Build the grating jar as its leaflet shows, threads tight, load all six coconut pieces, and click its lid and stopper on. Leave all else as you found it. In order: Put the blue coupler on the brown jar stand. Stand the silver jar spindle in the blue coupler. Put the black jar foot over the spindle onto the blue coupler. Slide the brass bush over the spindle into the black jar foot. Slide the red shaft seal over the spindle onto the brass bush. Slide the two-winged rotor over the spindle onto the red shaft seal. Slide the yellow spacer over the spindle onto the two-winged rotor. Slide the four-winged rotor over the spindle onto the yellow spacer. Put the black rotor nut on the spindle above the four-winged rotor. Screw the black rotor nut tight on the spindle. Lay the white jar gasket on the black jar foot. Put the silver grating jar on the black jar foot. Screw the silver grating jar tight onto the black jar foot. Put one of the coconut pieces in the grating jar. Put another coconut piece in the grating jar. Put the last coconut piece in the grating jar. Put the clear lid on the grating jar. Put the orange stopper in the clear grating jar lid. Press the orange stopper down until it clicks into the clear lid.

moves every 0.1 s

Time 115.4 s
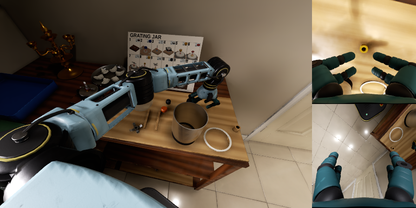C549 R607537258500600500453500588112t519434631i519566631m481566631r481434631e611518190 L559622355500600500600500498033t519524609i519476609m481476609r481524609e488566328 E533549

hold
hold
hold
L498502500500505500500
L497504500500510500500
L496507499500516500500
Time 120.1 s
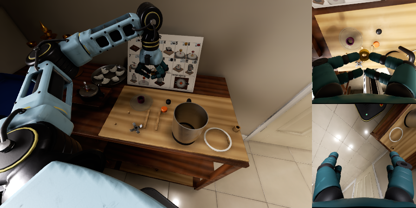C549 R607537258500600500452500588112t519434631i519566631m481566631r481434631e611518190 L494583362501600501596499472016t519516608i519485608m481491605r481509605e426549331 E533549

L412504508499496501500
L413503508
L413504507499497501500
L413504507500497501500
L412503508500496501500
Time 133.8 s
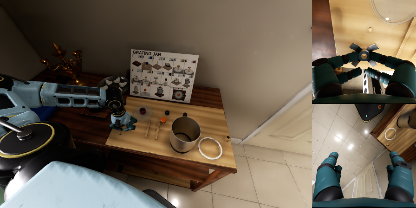C549 R607537258500600500452500588112t519434631i519566631m481566631r481434631e612518191 L460640337500600500600500496017t519517609i519483609m481488607r481512607e397554305 E533549

L439470548500475501500
L438470548500476501500e488496479
L438470547501476500500
L438470547501476500500
L438473547500475501500
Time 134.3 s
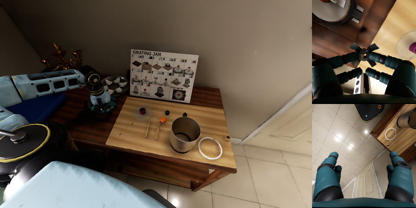C549 R607537258500600500453500588112t519434631i519566631m481566631r481434631e612518191 L435628356501600500595499530017t519517609i519483609m481489607r481511607e392552296 E533549

L440478546500476501500t500497498m500499500r500501500
L450489538500480501500
L463499528501485501500i500505497
L478504517
L489505508i500506496
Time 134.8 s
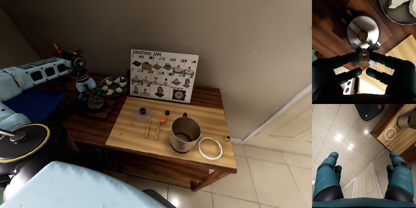C549 R607537258500600500453500588112t519434631i519566631m481566631r481434631e612518190 L416624371501600499584500554017t519517609i519483609m481488607r481512607e394552300 E533549

L496503502501498501500t500496498m500501500r500499500
Li500507496
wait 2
Li500506496
hold
L501499499i500506497m500499500r500501500
Lt500497498
hold
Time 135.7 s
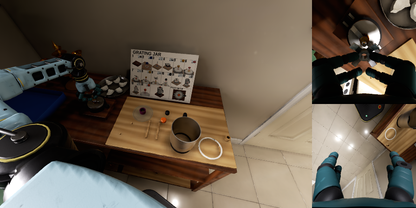C549 R607537258500600500453500588112t519434631i519566631m481566631r481434631e612518191 L415625372500600500583500555017t519517609i519483609m481489607r481511607e394552300 E533549

hold
L498500504
L495501509500499500500t500496498i500507496m500501500r500499500
L495503509m500501499
L496505506r500499499
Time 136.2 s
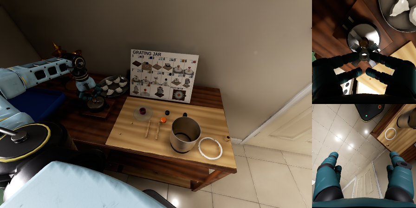C549 R607537258500600500452500588112t519434631i519566631m481566631r481434631e612518191 L414626374501600500583500556017t519517609i519484609m481489607r481511607e395552302 E533549

L497507502
L499510500
L500514499
L500517499
L500513499
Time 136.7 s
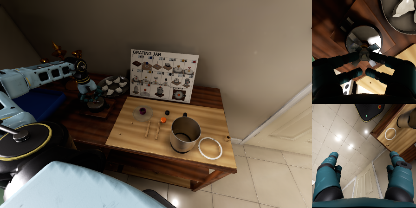C549 R607537258500600500453500588112t519434631i519566631m481566631r481434631e612518191 L413631375500600499583500556017t519517609i519484609m481489606r481511606e396553304 E533549

L500507499
hold
hold
hold
Lt500497498i500505497
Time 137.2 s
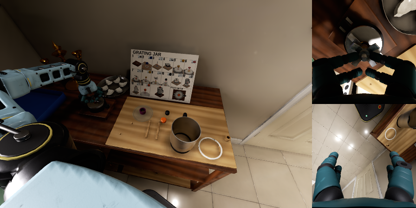C549 R607537258500600500453500588112t519434631i519566631m481566631r481434631e612518191 L413633375500600500583500556017t519517609i519484609m481489606r481511606e396553304 E533549

Lt500499499i500502499
Lt500501500i500499500m500499500r500501500
Lt500503500i500497500m500497500r500503500
Lt500505500i500495500m500494500r500505500
Lm500495500r500505500
Lt500502500m500494501r500506501
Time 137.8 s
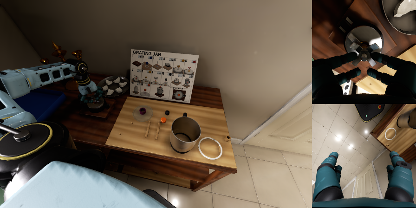C549 R607537258500600500453500588112t519434631i519566631m481566631r481434631e612518191 L413633375500600500583500556026t519522609i519479609m481485606r481515606e396553304 E533549

Lm500495502r500506502
Lt500499500r500505503
Lm500497502
hold
Lm500498501r500501501
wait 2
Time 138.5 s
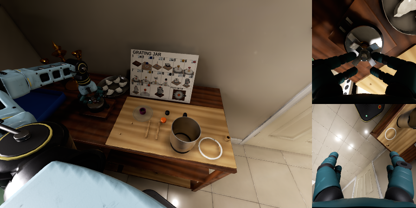C549 R607537258500600500453500588112t519434631i519566631m481566631r481434631e612518191 L413633375500600500583500556027t519522609i519478609m481479609r481521609e396553304 E533549

L501485499500499500500t500504500i500497500m500496501r500504501
L506472501500498500500
L526467507500493500500t500503500
L548473514500487500500r500502500
L567487518500482501500
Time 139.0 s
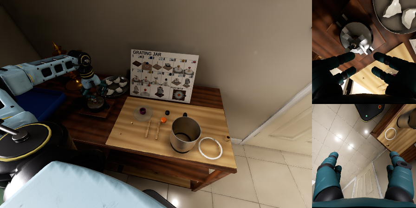C549 R607537258500600500453500588112t519434631i519566631m481566631r481434631e612518191 L420624377500600500579500562034t519525609i519475610m481475609r481524610e397553306 E533549

L578500519500480501500
L583509516500479500500
L585513511500478500500e538508539
L585514506500477499500e542505538
L585514502501477500500e545505535
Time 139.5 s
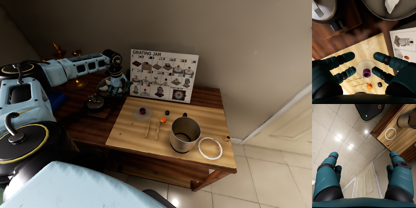C549 R607537258500600500453500588112t519434631i519566631m481566631r481434631e612518190 L456628383500600499554501584034t519525609i519475610m481475610r481525610e411556321 E533549

L585514498501477500500e547508531
L586514493501477500500e550511528
L585515488501477499500e550510524
L585515483500477499500
L583515479501478499500
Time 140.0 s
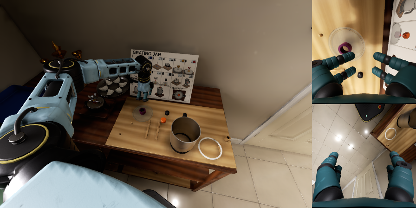C549 R607537258500600500453500588112t519434631i519566631m481566631r481434631e612518190 L490634380499600499525501597034t519525609i519475610m481475610r481525610e431560333 E533549

L582514475500478499500
L580515471501478499500
L575517469500479499500
L560521472500483500500
L542524479500488500500
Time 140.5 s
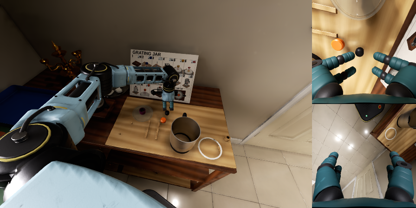C549 R607537258500600500453500588112t519434631i519566631m481566631r481434631e611518190 L518640371499600500499500600034t519525609i519475610m481475610r481525610e452565336 E533549

L523520487
L510513493
hold
hold
L499501499
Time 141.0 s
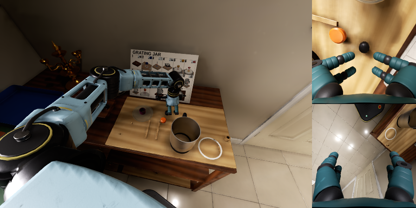C549 R607537258500600500452500588112t519434631i519566631m481566631r481434631e611518190 L524646367500600500493500600034t519525609i519475610m481475610r481525610e458568336 E533549

hold
L499500500
hold
L499503500
L499509499
L498515499
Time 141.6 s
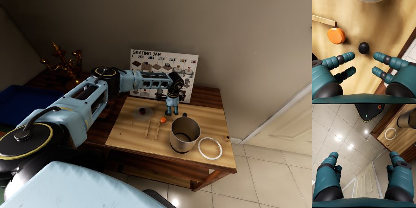C549 R607537258500600500453500588112t519434631i519566631m481566631r481434631e611518190 L524648368499600499493501600034t519525609i519475610m481475610r481525610e459569335 E533549

L499517499
L499517499501500499500
L499517499
L499513499
L499508499
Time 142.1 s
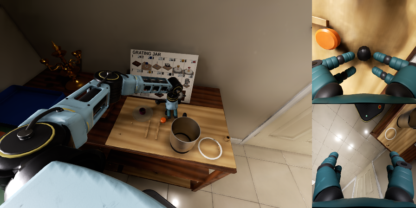C549 R607537258500600500452500588112t519434631i519566631m481566631r481434631e611518190 L524654368500600500493500600034t519525609i519475610m481475610r481525610e460572334 E533549

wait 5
L499499500
hold
L498499500
hold
hold
hold
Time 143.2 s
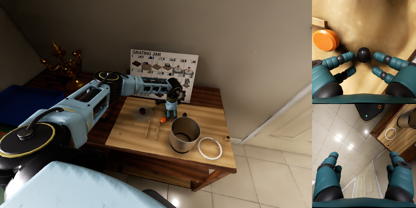C549 R607537258500600500453500588112t519434631i519566631m481566631r481434631e611518190 L523655368500600500493500600034t519525609i519475610m481475610r481525610e460572334 E533549

Lt500495500i500504500m500505500r500496500
hold
Li500504500r500496500
Lt500495500i500505500m500505500r500494500
Lt500497499i500504498m500504498r500496498
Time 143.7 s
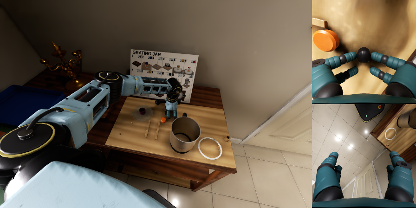C549 R607537258500600500453500588112t519434631i519566631m481566631r481434631e611518190 L523655368500600500493500600025t519520610i519479610m481480609r481521610e460572334 E533549

Lt500493495i500511493m500510493r500490493
Lt500490492i500516488m500514489r500486489
Lt500492494i500513491m500510493r500490493
Lt500492496i500513493m500505498r500495498
Lt500494497i500511494m500499503r500501503
Lt500495498i500509495m500496504r500504504
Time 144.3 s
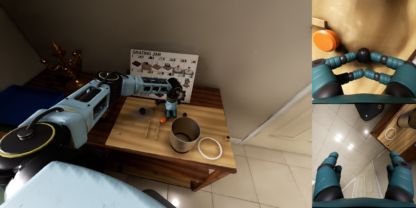C549 R607537258500600500453500588112t519434631i519566631m481566631r481434631e611518190 L523655368500600500493500600021t519518608i519481609m481493602r481508602e460572334 E533549

Lt500496499i500508496m500496504r500504504
Li500507497m500496503r500504503
L499494500t500497499i500506498m500496502r500504502
L498484500500499500500i500505498
L487476501500492500500
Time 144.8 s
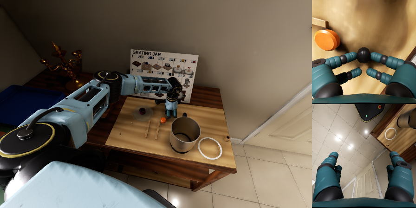C549 R607537258500600500453500588112t519434631i519566631m481566631r481434631e611518190 L523654368500600500493500600022t519518609i519480609m481488606r481513606e459572335 E533549

L468473503500481500500m500499501
L450474506500471500500i500506496
L439476507499465500500t500496498i500507496m500501500
L434478508499463500500r500499500
L434479508499462500500e447485490
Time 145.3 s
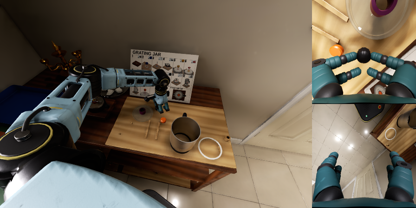C549 R607537258500600500452500588112t519434631i519566631m481566631r481434631e612518190 L506644370501600501458500591022t519518609i519480609m481487607r481514607e441566335 E533549

L434481508499461501500e450483487
L434483507499461501500
L434483507499461501500
L433484507499461500500
L433483507499461500500
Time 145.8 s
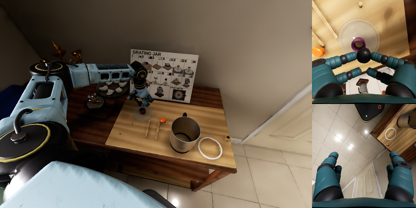C549 R607537258500600500453500588112t519434631i519566631m481566631r481434631e612518190 L479636374500600501417500556022t519518609i519480609m481487607r481513606e421560328 E533549

L434484507499461500500t500497498i500506497m500499500r500501500
L434484508500462501500
L435484508500462501500
L435484507500462501500
L435484507500462501500t500496498i500507496m500501499
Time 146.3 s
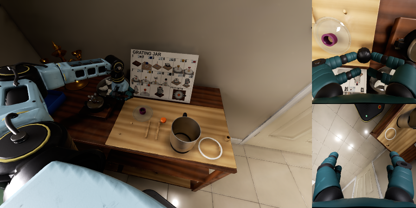C549 R607537258500600500453500588112t519434631i519566631m481566631r481434631e612518190 L453630377500600500400500505022t519519609i519480609m481487607r481514607e407556318 E533549

L435483507500462500500r500499499
L435483507500461500500
L434484507500461501500
L435484507500462501500
L435487507500462501500
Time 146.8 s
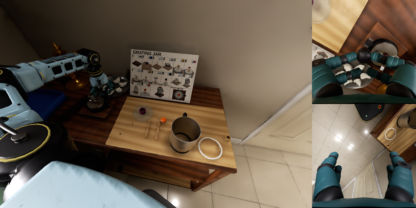C549 R607537258500600500453500588112t519434631i519566631m481566631r481434631e612518191 L429624380500600500410500457022t519518609i519481609m481487606r481513606e400554310 E533549

L435491507500462500500
L441497506500466500500
L453505505500472501500
L469509503500481501500
L483508501
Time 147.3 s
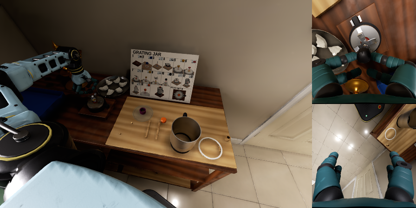C549 R607537258500600500453500588112t519434631i519566631m481566631r481434631e612518191 L405623384501600500441500419022t519518609i519481609m481487606r481513606e399554309 E533549

L493505500
L498502499
hold
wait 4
L501499498
hold
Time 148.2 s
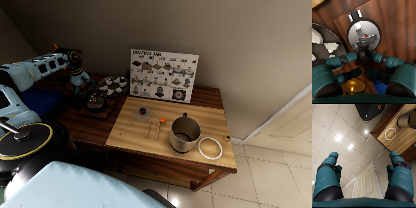C549 R607537258500600500453500588112t519434631i519566631m481566631r481434631e612518191 L403625384500600500444500417022t519518609i519481609m481487606r481513606e399554309 E533549

hold
hold
L506499495
L511499492
L512501491
L509502493
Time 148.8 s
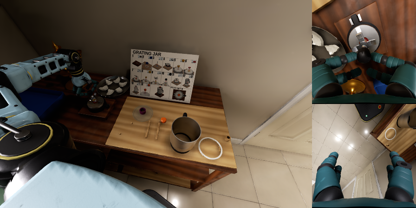C549 R607537258500600500453500588112t519434631i519566631m481566631r481434631e612518190 L405625382500600500444500417022t519518609i519481609m481487606r481513606e398553308 E533549

L505504496
L502505498
L501506498
L500506498
L500504498
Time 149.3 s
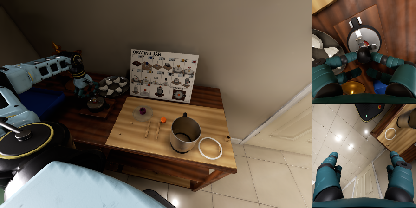C549 R607537258500600500453500588112t519434631i519566631m481566631r481434631e612518191 L407627381500600500444500417022t519518609i519481609m481487606r481513606e398553307 E533549

hold
hold
hold
L502500501500514500500
L504500503500530500500
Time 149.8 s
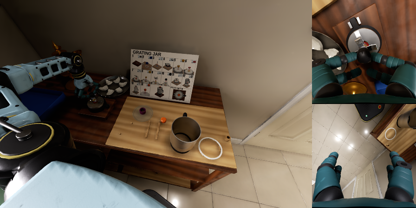C549 R607537258500600500453500588112t519434631i519566631m481566631r481434631e612518191 L407628381500600500441500419022t519518609i519481609m481487606r481513606e398553308 E533549

L506500504501549500500
L508500505501562500500
L510500504501570500500
L512500503500574500500
L512500500500576500500
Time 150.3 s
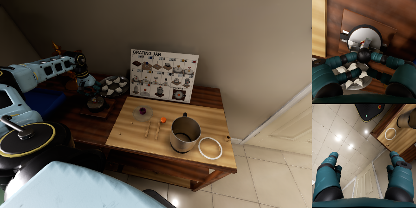C549 R607537258500600500453500588112t519434631i519566631m481566631r481434631e612518191 L411628384500600500400500499022t519518609i519481609m481487606r481513606e400554310 E533549

L512500497500576500500
L512500495500576500500
L510500492500576500500
L509499490500576500500
L507499489500576499500
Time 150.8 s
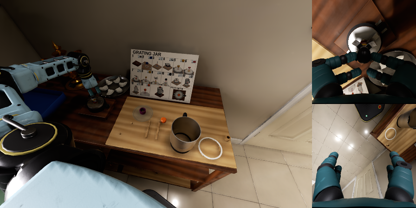C549 R607537258500600500453500588112t519434631i519566631m481566631r481434631e612518191 L415628381500600500451500587022t519518609i519481609m481487606r481513606e399554309 E533549

L504500488500576499500
Re500499500 L502500487500576499500e494500491
L499500487500576499500e493501490
L497500487500576499500
L495500488500576500500
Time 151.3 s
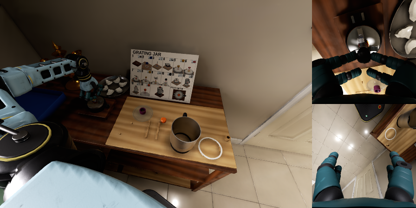C549 R607537258500600500453500588112t519434631i519566631m481566631r481434631e612518191 L415628377500600500552500585022t519518609i519481609m481487606r481513606e397553306 E533549

L493500490500576500500
L491500492500576500500
L489500494500576499500
L488500497500577499500
L488500499500577500500
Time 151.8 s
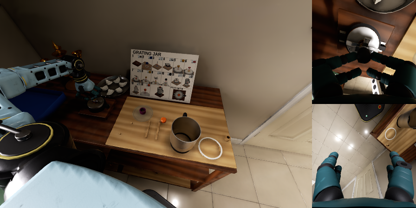C549 R607537258500600500453500588112t519434631i519566631m481566631r481434631e612518191 L411628375500600500600500495021t519519609i519481608m481487606r481513606e395552303 E533549

L489500501500576500500e499502500
L489500503500576500500e500503502
L490500506500576500500e502503505
L492500507500575500500e504502507
L495499508500567500500e504502508
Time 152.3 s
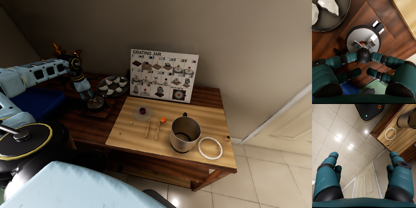C549 R607537258500600500452500588112t519434631i519566631m481566631r481434631e612518191 L407628377500600500545500411021t519519609i519481608m481487606r481513606e396553303 E533549

L497499507500556500500e504502508
L498499504500537500500e503501506
Le502500504
hold
hold
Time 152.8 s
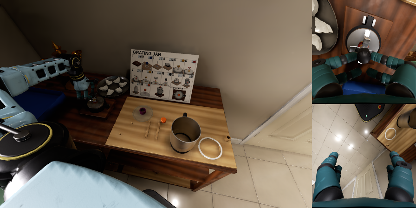C549 R607537258500600500453500588112t519434631i519566631m481566631r481434631e612518190 L406628378500600500505500400022t519519609i519481609m481487606r481513606e397553305 E533549

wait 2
L500500499t500498499i500503499
Lt500499500i500499500
Lt500502500i500498500m500498500r500502500
L500500498500497500500t500504500i500496500m500495500r500505500
L501500497500486500500t500506500i500495500m500491501r500508501
L502499495500472500500i500495501m500491502r500508502
L505498494500455500500t500502500i500499500m500493503r500506503
